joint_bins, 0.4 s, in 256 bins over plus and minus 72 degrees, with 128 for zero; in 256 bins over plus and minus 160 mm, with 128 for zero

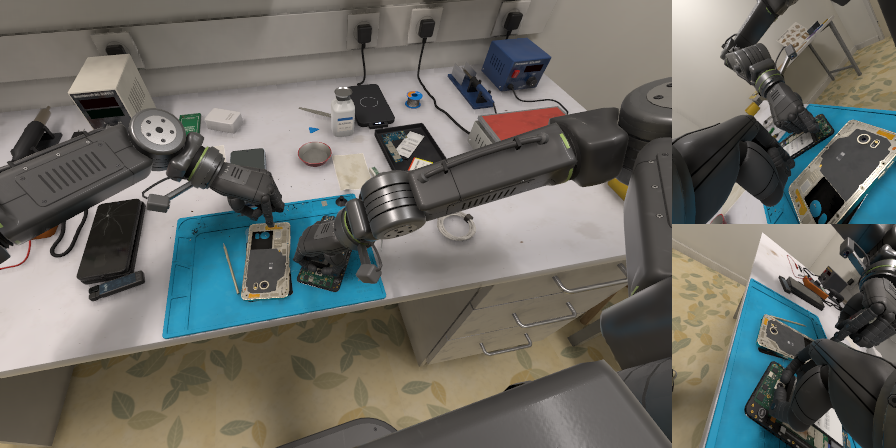R joints 93 51 -115 130 56 -38 38, 393 -74 11, -6 3 -100, 56 83 -1, 2, tips 15 28 91, 15 48 92, 6 38 52, -9 35 47, -18 35 43. L joints 80 28 -89 81 133 -63 -76, 479 -14 64, -12 -25 -96, 39 88 -28, 0, tips 17 -37 67, 15 -39 104, 5 -36 62, -8 -34 55, -18 -32 50. Torso joints 590. Base. Head -17 52. Camera 126 -22 492, 58 -18 -79, -29 -96 0

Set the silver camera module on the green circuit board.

126 128 128 127 126 129 128 0 128 128 128 128 128 128 128 128 128 128 128 128 128 128 128 128 128 128 128 128 128 128 0 128 128 128 128 128 128 128 128 128 128 128 128 128 128 128 128 128 128 128 128 128
